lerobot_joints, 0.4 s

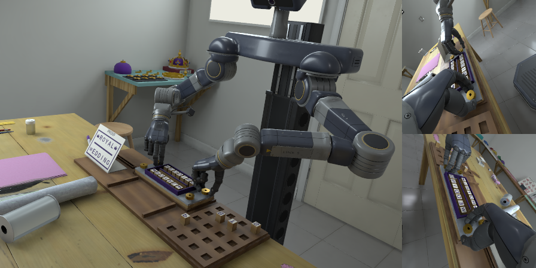R joints 76 54 -99 120 56 -60 -3, 400 -143 49, 4 3 -100, 70 71 5, 29, tips 16 25 125, 24 68 126, 6 69 125, -9 40 66, -21 40 59. L joints 58 71 -98 103 98 -56 -48, 403 105 51, 1 -5 -100, -9 99 -5, 23, tips 16 -29 123, 24 -67 125, 6 -67 125, -9 -41 58, -22 -40 53. Torso joints 488. Base. Camera 1062 742 530, -66 -69 -32, -74 66 10
{"right_j1.pos": 76.1, "right_j2.pos": 54.4, "right_j3.pos": -99.0, "right_j4.pos": 119.6, "right_j5.pos": 56.2, "right_j6.pos": -60.4, "right_j7.pos": -2.9, "right_grip.pos": 30, "right_thumb_x.pos": 15.5, "right_thumb_y.pos": 24.9, "right_thumb_z.pos": 124.6, "right_index_x.pos": 23.7, "right_index_y.pos": 68.2, "right_index_z.pos": 125.5, "right_middle_x.pos": 6.5, "right_middle_y.pos": 69.1, "right_middle_z.pos": 125.2, "right_ring_x.pos": -9.4, "right_ring_y.pos": 40.0, "right_ring_z.pos": 66.2, "right_little_x.pos": -21.2, "right_little_y.pos": 39.5, "right_little_z.pos": 59.2, "left_j1.pos": 58.0, "left_j2.pos": 70.7, "left_j3.pos": -98.2, "left_j4.pos": 102.8, "left_j5.pos": 97.7, "left_j6.pos": -56.5, "left_j7.pos": -47.8, "left_grip.pos": 24, "left_thumb_x.pos": 16.3, "left_thumb_y.pos": -28.9, "left_thumb_z.pos": 123.3, "left_index_x.pos": 23.7, "left_index_y.pos": -67.4, "left_index_z.pos": 125.3, "left_middle_x.pos": 6.2, "left_middle_y.pos": -66.8, "left_middle_z.pos": 124.6, "left_ring_x.pos": -9.5, "left_ring_y.pos": -40.9, "left_ring_z.pos": 58.1, "left_little_x.pos": -21.8, "left_little_y.pos": -39.8, "left_little_z.pos": 53.0, "t1.pos": 488.3, "forward.pos": 0.0, "left.pos": 0.0, "turn_left.pos": 0.0}

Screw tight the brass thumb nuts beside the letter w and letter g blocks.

{"right_j1.pos": 65.5, "right_j2.pos": 62.4, "right_j3.pos": -91.5, "right_j4.pos": 102.5, "right_j5.pos": 93.6, "right_j6.pos": -67.7, "right_j7.pos": -52.5, "right_grip.pos": 29, "right_thumb_x.pos": 14.6, "right_thumb_y.pos": 25.5, "right_thumb_z.pos": 124.5, "right_index_x.pos": 23.9, "right_index_y.pos": 68.0, "right_index_z.pos": 125.4, "right_middle_x.pos": 6.5, "right_middle_y.pos": 68.3, "right_middle_z.pos": 125.0, "right_ring_x.pos": -9.5, "right_ring_y.pos": 40.0, "right_ring_z.pos": 66.3, "right_little_x.pos": -20.7, "right_little_y.pos": 39.5, "right_little_z.pos": 58.4, "left_j1.pos": 65.3, "left_j2.pos": 64.0, "left_j3.pos": -103.1, "left_j4.pos": 119.3, "left_j5.pos": 53.7, "left_j6.pos": -52.7, "left_j7.pos": 11.4, "left_grip.pos": 24, "left_thumb_x.pos": 16.4, "left_thumb_y.pos": -29.3, "left_thumb_z.pos": 123.2, "left_index_x.pos": 23.7, "left_index_y.pos": -67.5, "left_index_z.pos": 125.3, "left_middle_x.pos": 6.1, "left_middle_y.pos": -66.4, "left_middle_z.pos": 124.6, "left_ring_x.pos": -9.6, "left_ring_y.pos": -40.9, "left_ring_z.pos": 57.6, "left_little_x.pos": -21.5, "left_little_y.pos": -39.6, "left_little_z.pos": 53.2, "t1.pos": 487.6, "forward.pos": 0.0, "left.pos": 0.2, "turn_left.pos": 0.0}
